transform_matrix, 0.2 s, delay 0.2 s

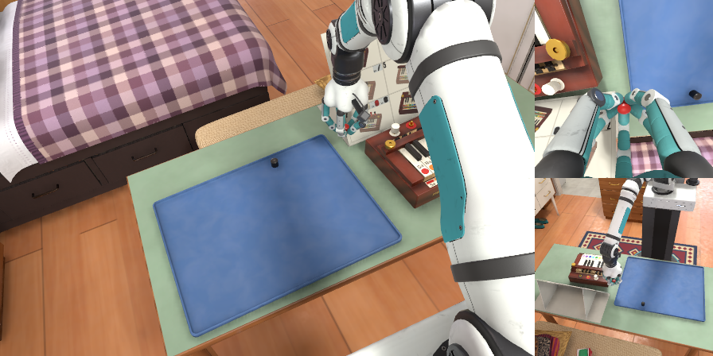R 691 -165 108, 0 1 -100, 87 49 0, 15, tips 0 -15 146, 15 -5 146, 10 12 146, -9 12 147, -14 -5 146. Base. Camera 46 195 826, 63 -14 -77, -36 -92 -13
matrix: -0.485 0.874 0.000 0.691 0.874 0.485 0.006 -0.165 0.006 0.003 -1.000 0.108; gripper: 0.015; thumb: 0.000 -0.015 0.146; index: 0.015 -0.005 0.146; middle: 0.010 0.012 0.146; ring: -0.009 0.012 0.147; little: -0.014 -0.005 0.146
base: 0.000 0.000 0.000

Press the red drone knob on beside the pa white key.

matrix: -0.536 0.844 -0.001 0.674 0.844 0.536 0.000 -0.274 0.001 -0.001 -1.000 0.115; gripper: 0.000; thumb: 0.000 -0.005 0.141; index: 0.000 0.000 0.137; middle: 0.001 0.001 0.138; ring: 0.001 0.000 0.138; little: 0.000 0.000 0.138
